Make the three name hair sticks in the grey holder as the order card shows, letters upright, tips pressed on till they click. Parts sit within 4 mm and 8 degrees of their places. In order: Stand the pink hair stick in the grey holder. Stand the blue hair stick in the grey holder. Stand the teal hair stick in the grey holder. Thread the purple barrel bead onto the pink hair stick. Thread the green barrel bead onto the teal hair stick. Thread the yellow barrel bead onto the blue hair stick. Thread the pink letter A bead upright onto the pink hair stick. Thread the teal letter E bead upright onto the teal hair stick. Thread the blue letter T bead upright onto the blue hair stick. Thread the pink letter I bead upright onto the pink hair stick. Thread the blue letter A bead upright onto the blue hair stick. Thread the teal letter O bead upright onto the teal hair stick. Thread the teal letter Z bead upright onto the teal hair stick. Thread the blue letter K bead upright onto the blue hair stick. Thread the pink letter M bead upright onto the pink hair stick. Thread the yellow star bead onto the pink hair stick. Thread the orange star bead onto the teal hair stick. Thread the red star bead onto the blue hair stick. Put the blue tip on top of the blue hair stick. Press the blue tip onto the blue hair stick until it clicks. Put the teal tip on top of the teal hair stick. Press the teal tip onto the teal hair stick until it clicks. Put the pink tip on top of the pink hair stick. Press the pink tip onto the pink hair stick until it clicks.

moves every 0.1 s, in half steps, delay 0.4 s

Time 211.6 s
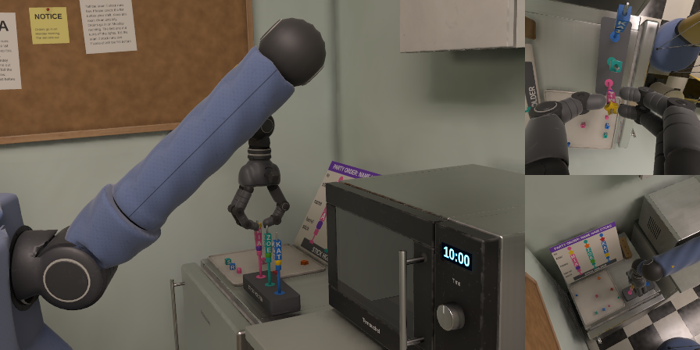C510 R493603634495600497409494458018t500479658i515519660m485520660e511495529

R551516589500440500500
R554534593502428500500e492506602
R550542587504422499500e505524595
R549546579504420499500e506528591
R546552576503420497500e512536590
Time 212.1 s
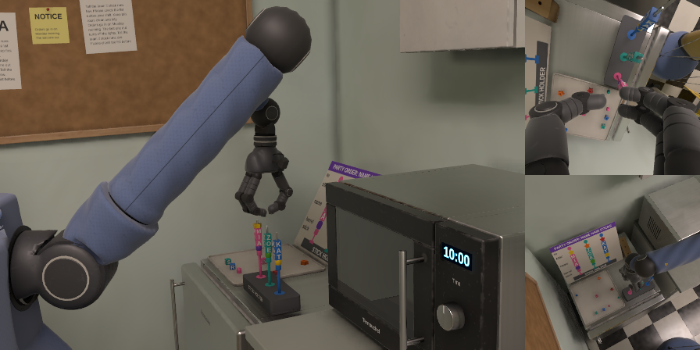C510 R498596644496600496421494439018t500479658i515519660m485520660e506489535

R543558572503422497500e521550585
R540568569502422500500e521556583
R539576565502426500500
R530576553502436500500
R520568536502450500500
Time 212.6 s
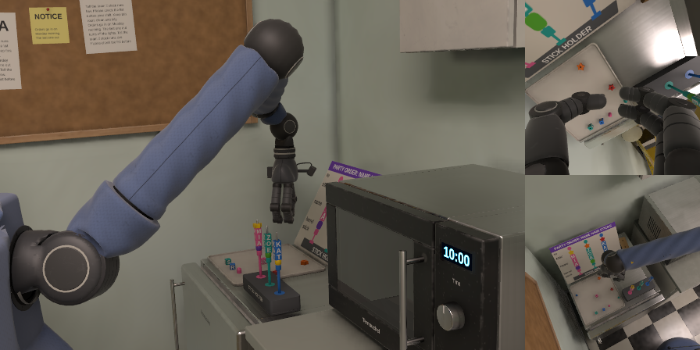C510 R512609668499600494483494402018t500479658i515519660m485520660e504492562

R513558520502466500500
R506548507504480499500
R500532500504490499500
R497516497
R498506498
